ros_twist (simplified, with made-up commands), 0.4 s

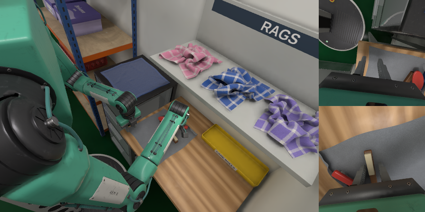R 527 -98 819, 1 0 -100, -100 -5 -1, 36. L 344 20 843, 7 1 -100, 98 20 7, 33. Base. Camera 188 -430 1575, 38 54 -76, 87 -48 9

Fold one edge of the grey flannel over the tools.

right_twist: {linear: {x: 0.000, y: 0.000, z: 0.000}, angular: {x: 0.00, y: 0.01, z: -0.01}}
right_gripper: {position: 0.022}
left_twist: {linear: {x: 0.000, y: 0.000, z: 0.000}, angular: {x: 0.00, y: 0.00, z: 0.00}}
left_gripper: {position: 0.033}
cmd_vel: {linear: {x: 0.000, y: 0.000}, angular: {z: 0.000}}
